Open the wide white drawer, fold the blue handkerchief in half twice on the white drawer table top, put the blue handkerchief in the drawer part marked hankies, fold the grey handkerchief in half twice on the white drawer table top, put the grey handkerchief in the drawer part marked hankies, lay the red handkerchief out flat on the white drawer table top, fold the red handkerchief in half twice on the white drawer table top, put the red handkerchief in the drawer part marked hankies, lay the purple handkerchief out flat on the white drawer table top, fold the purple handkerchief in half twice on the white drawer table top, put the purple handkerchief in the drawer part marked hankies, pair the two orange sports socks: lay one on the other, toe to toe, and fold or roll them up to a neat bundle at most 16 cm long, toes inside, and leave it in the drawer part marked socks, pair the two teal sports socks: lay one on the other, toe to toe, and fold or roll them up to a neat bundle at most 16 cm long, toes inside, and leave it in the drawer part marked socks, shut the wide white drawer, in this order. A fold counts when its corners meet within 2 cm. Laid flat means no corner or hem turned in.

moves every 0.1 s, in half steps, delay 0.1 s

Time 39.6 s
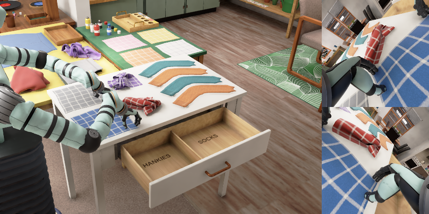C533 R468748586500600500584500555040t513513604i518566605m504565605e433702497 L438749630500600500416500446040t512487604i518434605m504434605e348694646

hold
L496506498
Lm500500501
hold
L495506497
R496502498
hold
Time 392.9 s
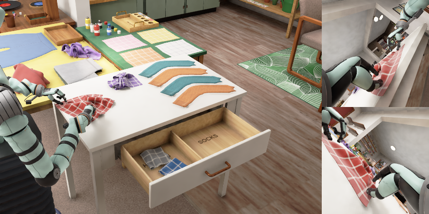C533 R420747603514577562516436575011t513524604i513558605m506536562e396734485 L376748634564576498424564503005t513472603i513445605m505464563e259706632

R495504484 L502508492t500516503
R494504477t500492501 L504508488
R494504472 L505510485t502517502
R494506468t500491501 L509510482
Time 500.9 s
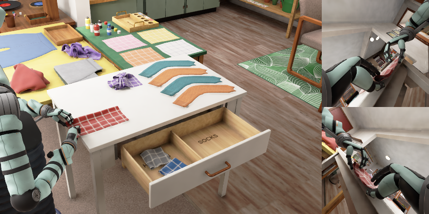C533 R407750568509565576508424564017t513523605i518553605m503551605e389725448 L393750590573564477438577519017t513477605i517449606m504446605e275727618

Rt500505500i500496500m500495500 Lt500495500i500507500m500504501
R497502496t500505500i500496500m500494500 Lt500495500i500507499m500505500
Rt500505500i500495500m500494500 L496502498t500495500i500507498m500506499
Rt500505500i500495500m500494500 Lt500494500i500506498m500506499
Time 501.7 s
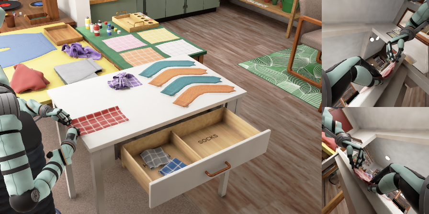C533 R407750567509564576508423564000t513531606i518544606m503542607e389724447 L392750590573564477439577519000t513469606i518458605m504456606e274726618

Rt501509497m501494497 Lt500487496i499506498m500503498
Rt502515494i499493497m501491497 Lt501481493i499510496m500504496
Rt502523492i498488495m501490496 Lt502478492i498513495m500506496
Rt503524491m501490495
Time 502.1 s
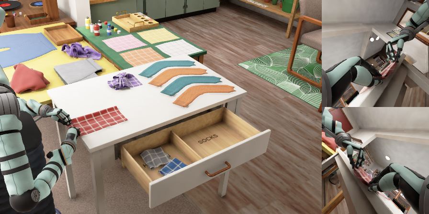C533 R407750567509564576508423564000t512531606i518540605m503542607e389724447 L392750590573564477438577519000t513468605i519457606m504457606e274726618

hold
hold
Rt504522492
hold
hold
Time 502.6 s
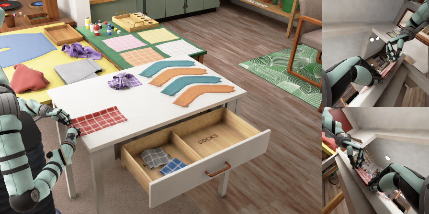C533 R407750567509564576508423564000t510534605i520538604m501541606e389724447 L392750590573564477439577519000t512467605i517457606m503457606e274726618

hold
R501492498496502503500 L499488502499500502500
R502478501495502506500 L501474503497498505500
R505464503493502510500 L503464504495498511500
R509456504490502511500 L506456505494498513500
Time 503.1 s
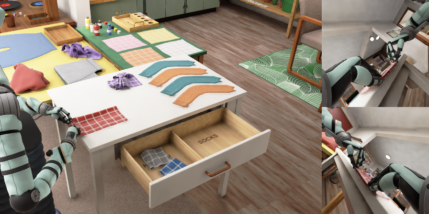C533 R407747567508566575510425565000t510534605i520538604m501541607e389724447 L392747590572565477437576518000t512467605i517457606m503457606e275725622

R513456509488502514500 L513454509492498516500e568446601
R519458512487504516500 L518456513491498518500
R526458515487504516500 L525460517490498520500
R529460519487502516500 L530462520490498520500
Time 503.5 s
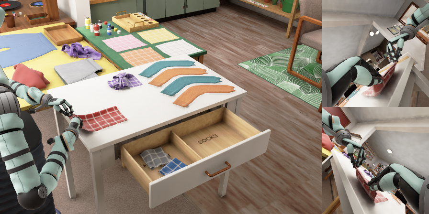C533 R410738569503573569519432571000t510535605i520538604m501541607e396722448 L396737592564572474428569512000t512467605i517457606m503457606e285714641

R532464521487502518500 L531464522490498520500
R533466523485502517500 L531466522492498521500
R533466523485502517500 L532466521491498522500
R533466523484502519500 L534466521488498523500
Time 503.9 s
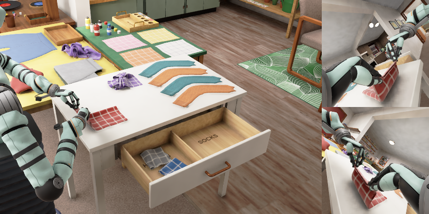C533 R418729575492580559530445578000t509535605i520538604m501541607e413716457 L404729597552580469417556505000t512467605i517457606m503457606e302698656

R535472524484504519500 L535472524488498523500
R537478525484504519500 L537478525491498522500
R538484526481502520500 L539484524490498524500
R540488527481502520500 L540490527489498526500
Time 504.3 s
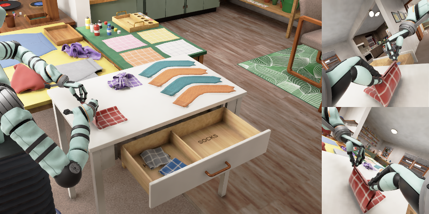C533 R426724580483584551538458582000t510535605i520538604m501541607e424710464 L411724602540584464410543500000t512467605i517457606m503457606e312686661

R540492527481502520500 L540494527489500526500e580406506
R540498527481502520500 L538498523489500526500e584400497
R540508527484500519500 L535508520489500526500
R538516526485500517500 L532520512488500525500
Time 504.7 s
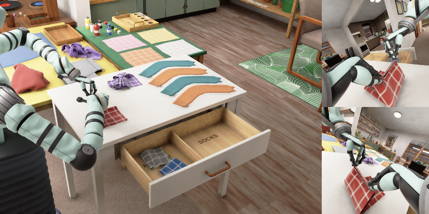C533 R435723586470587539544477587000t510535605i520538604m501541607e435699473 L420722608523587456403524497000t512467605i517457606m503457606e325668663

R538522523485502517500 L530530506488500523500
R534526521486502515500 L531532518492498521500i499513494e656364399
R529532519487500513500 L532526529498494517500e646392383
R527536518487500512500e500502545 L524528523499498515500t501480492e619456396
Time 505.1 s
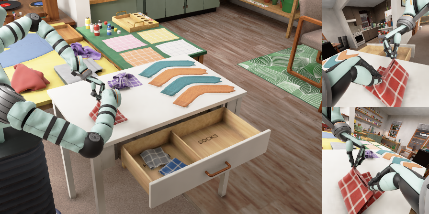C533 R444727592458586529546493588000t510536605i520538604m501541607e439695483 L429728613508585448400507495000t513466605i519458606m503458605e346645653

R525538517488502510500e497506568 L522538518497498514500t501480492i494511495m501506497e592512419
R524540519488500510500e493508572 L519542516496498516500e575542435
R523538521491500509500 L519540516496500513500e561560450
R524538519493502505500 L521542517497500510500e548574461
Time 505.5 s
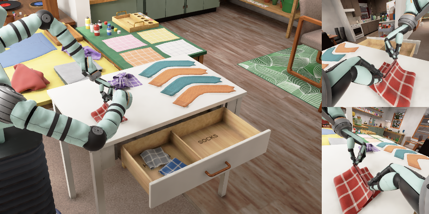C533 R450736596449584521546506589000t510536605i520538604m501541607e439695493 L436734618499584445400496494000t514465605i522458605m504458605e363640639

R525534517496502504500 L522536518498500508500e534580472
R524534514496500503500 L521534517499498506500e528584476
R519526512497500501500 L515526514498498504500e521578477
R513516506497502501500 L508518511499498502500e519572480
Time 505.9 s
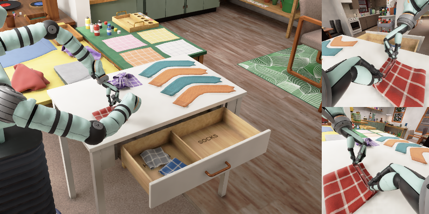C533 R456744600445582517545512588000t510536605i520538604m501541607e437696503 L442742622493582443401488495000t513464605i521458606m504458605e368651634

R504506502498502499500
L494502499
hold
hold
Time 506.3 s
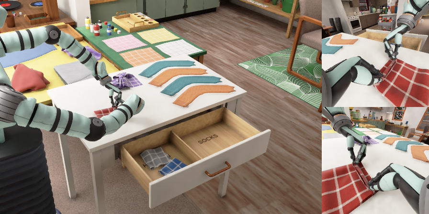C533 R458746602444581516546513588000t510536605i520538604m501542607e436697507 L444744624493582443401487495000t514464605i521458606m504458605e369655634

hold
hold
hold
R496498496 L491500500
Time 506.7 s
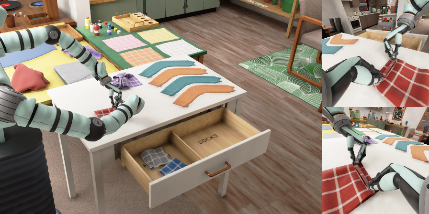C533 R458746602445582517546513588000t510536605i520538604m501542607e436697507 L444744624493582443401487495000t514464605i521458606m504458606e369655634

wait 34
R496496496t505518493i496492496m503492495 L491498500500500500500t501483493i495512495m500506497
R496494496t504508496i498499499m502499497 Lt500493497i496505498m499499499
R496492496t503493499i498512501m501509498 L492496498t499507500i497493500m499490500e505538494
Rt502486499i498517501m501512499 Lt500513500i499487501m499489500e504540496
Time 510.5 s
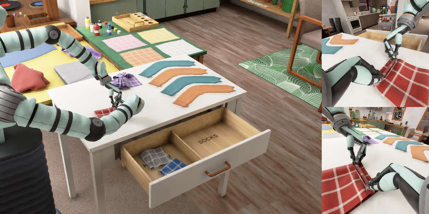C533 R458746602445582517546513588000t510536605i521538604m503543607e436697507 L444744624492582443401487495000t513464605i520457606m504457606e369655634

Rt502484500i499516500m501513499 Lt501514499i499485499m500487499
R496496496t501489500i498511500m501508500 Li499489499m500493500
R496496496t500496500i499504500 Lt500504500i499496499
hold
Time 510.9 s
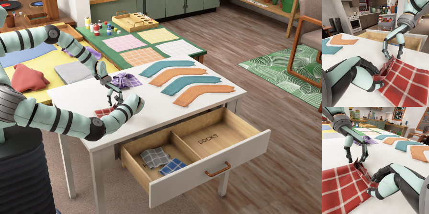C533 R459746602445582517546513588021t513522604i518556605m504556605e436696507 L444744624492582443401487495021t513477604i518444605m503444605e368655635

hold
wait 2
R496494498
hold
R496496496
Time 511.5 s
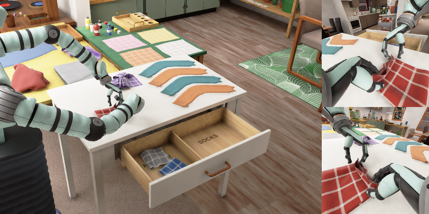C533 R459745602445582517546513588023t513522604i518557605m504557605e436696507 L444744624492582443401487495023t513478605i518443605m503443605e368655635

hold
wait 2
R500496500 L496498503
R505496503 L502498505
R509496504 L505498507
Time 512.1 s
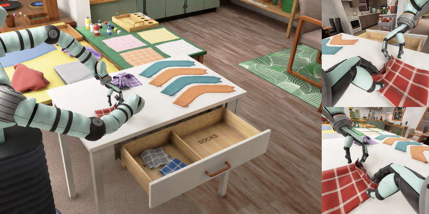C533 R460745602445582517546513588023t513522604i518557605m504557605e436696509 L445743624492582443401487495023t513478605i518443605m503443605e369656634

R511494505 L508496511e512558481
R511488505502500496500 L507492508502500496500e506556487
R507484504504500493500 L503490508505498494500e505544489
R502478501505502489500 L497484505507498490500e503528495
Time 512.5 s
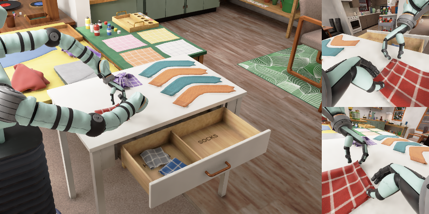C533 R463744604445582517546512588023t513522604i518557605m504557605e436694512 L449742627493582444401489495023t513478605i518443605m503443605e369658635

R498472499508500488500 L495478502508500488500e500522500
R497474496509500487500 L494478499508500488500e496518503
R494474495509500487500 L492478498508498488500
R494480495508502488500 L490484497505498489500
